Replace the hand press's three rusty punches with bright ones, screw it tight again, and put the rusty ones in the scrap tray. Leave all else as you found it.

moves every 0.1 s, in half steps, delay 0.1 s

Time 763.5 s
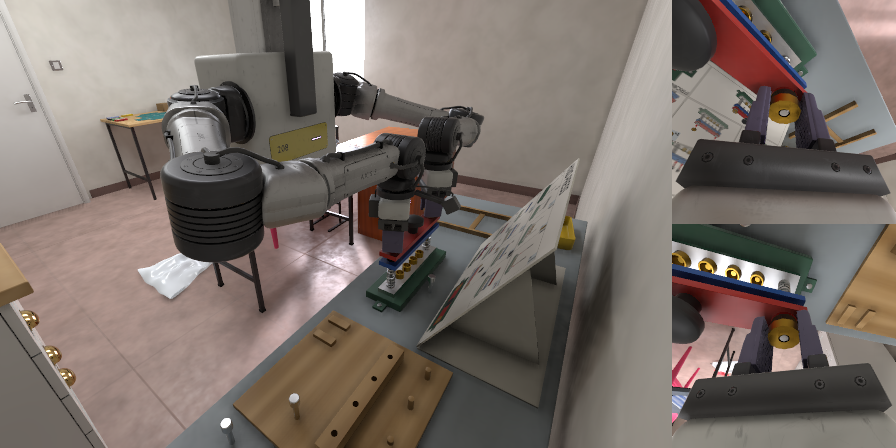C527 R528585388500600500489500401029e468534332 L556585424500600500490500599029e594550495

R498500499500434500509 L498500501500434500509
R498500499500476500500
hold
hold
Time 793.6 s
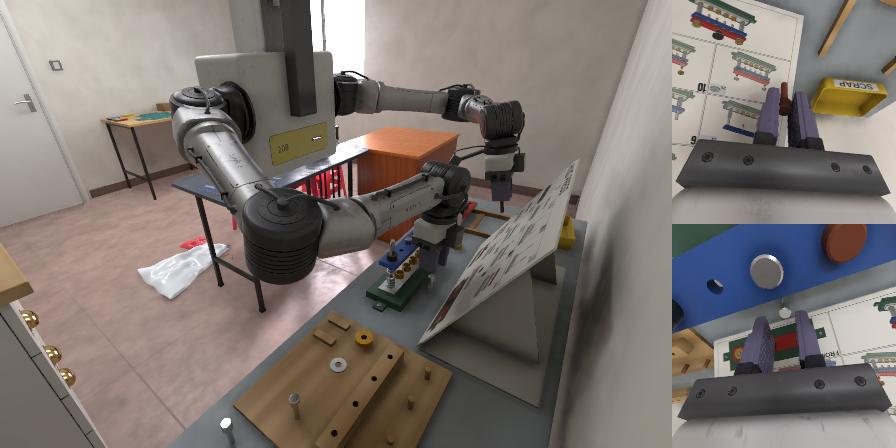C527 R549600390500600500573500568026e482552343 L602580430518598488555500584013e598537515

L594516548496496493500
L594514548496496493500e494496544
L594514548496498493500e494498536
L594514548496498493500e493502531
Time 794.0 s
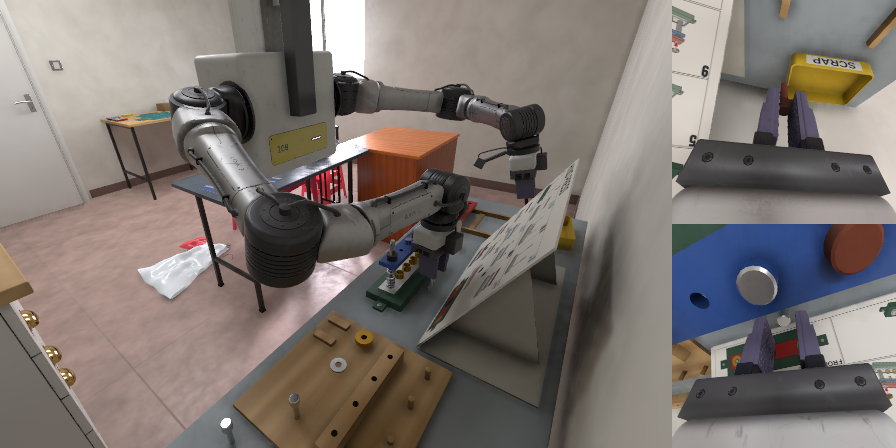C527 R550603390500600500574500567026e482554344 L623583440523596486553500585013e596537526

R498500499 L594518548496496493500e495500526
L589528545496496493500
L580538540496498493500
L551546525497498495500
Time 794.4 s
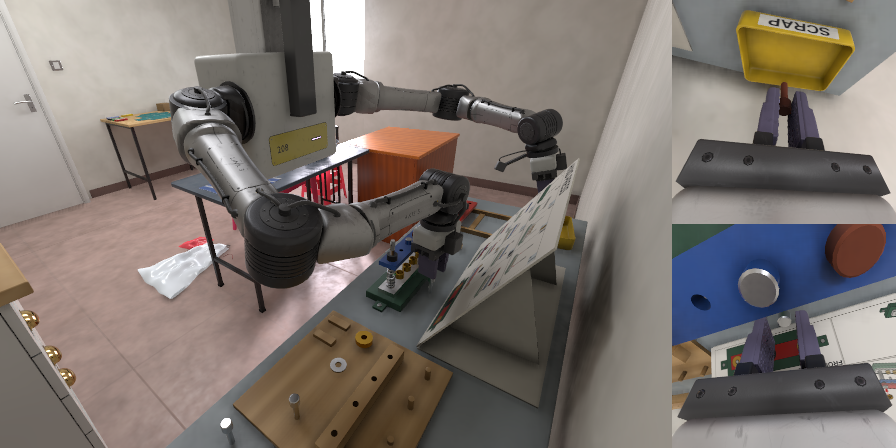C527 R550603390500600500574500567026e482554344 L643589450528595484551500586013e595538531

L522546511
L504530501
hold
hold
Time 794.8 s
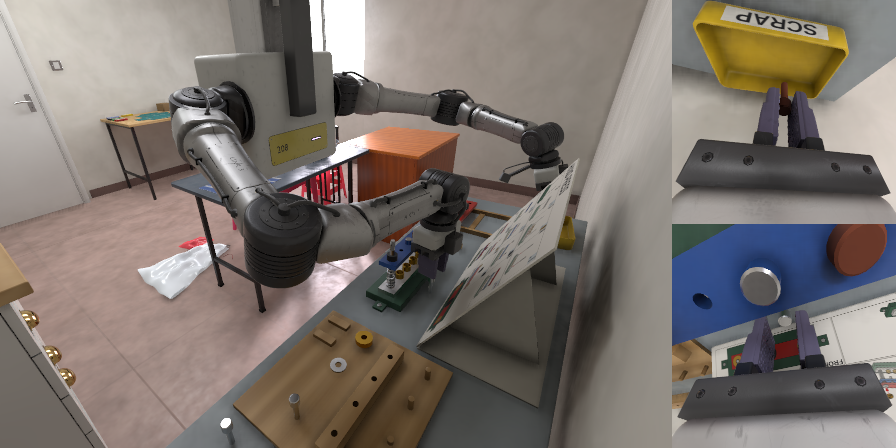C527 R549603389500600500574500567026e482554344 L648596453529594483551500586013e595541531

L500500500
R500502500 L501504498
R501514498 L503524497
R502526499 L506544493498502499500
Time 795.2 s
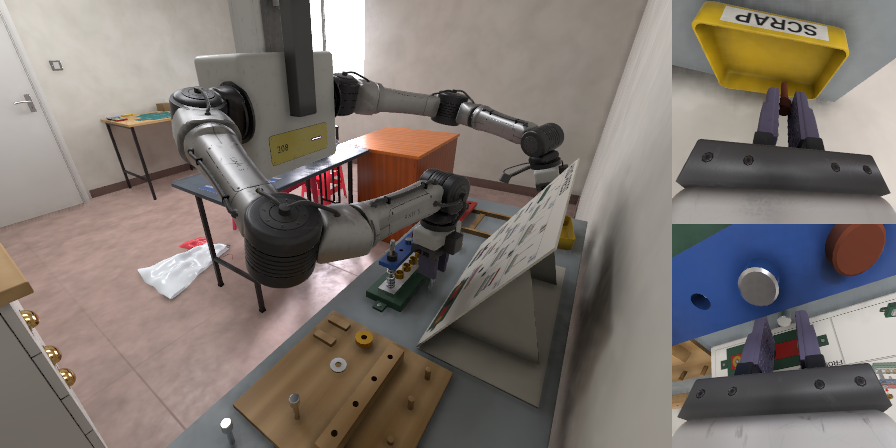C527 R550603389500600500574500567026e482554344 L648597452529594483551500586013e595541531

R500528500 L509552492
R499520502 L508546494500502500500
R500510500 L505526497
hold
